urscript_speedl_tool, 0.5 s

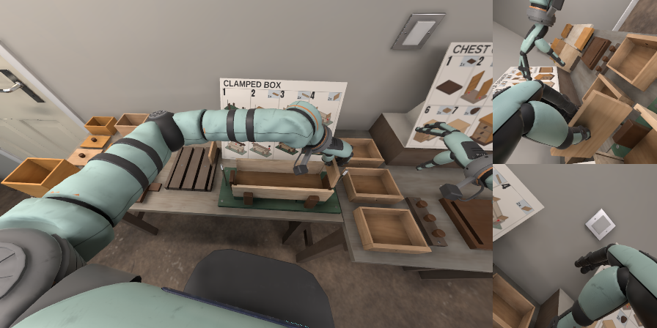R 443 333 279, 4 82 58, 6 -58 82, 81, tips 13 -10 103, 18 89 104, 3 90 105. L 228 373 266, 22 96 18, -97 22 7, 4, tips 13 -32 105, 18 -49 105, 3 -49 105. Base. Head 12 48. Camera 550, -2 81 58, 100 3 0

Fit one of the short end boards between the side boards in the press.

speedl(in_tool([-0.001, 0.000, 0.000, 0.00, 0.00, 0.00]), a=5) # right
rq_move(0) # right
set_thumb([0.000, 0.000, 0.000]) # right
set_index([0.000, 0.000, 0.000]) # right
set_middle([0.000, 0.000, 0.000]) # right
speedl(in_tool([0.005, 0.006, 0.009, 0.11, -0.06, 0.02]), a=5) # left
rq_move(255) # left
set_thumb([0.000, 0.000, 0.000]) # left
set_index([0.000, 0.000, 0.000]) # left
set_middle([0.000, 0.000, 0.000]) # left
set_base([0.000, 0.000, 0.000])
set_head([0.00, 0.00])
